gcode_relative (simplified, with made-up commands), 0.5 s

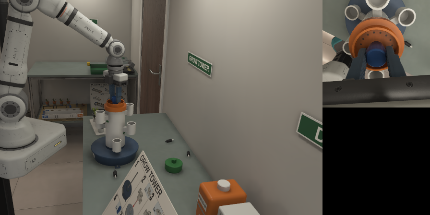R 373 267 1088, 0 0 -100, 92 -39 0, 31. Base. Camera 899 -809 1509, -26 90 -36, 95 30 6

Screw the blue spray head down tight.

G91 G1 X-0.1 Y0.4 Z0.0 A0.0 B0.0 C-0.8 S43.2
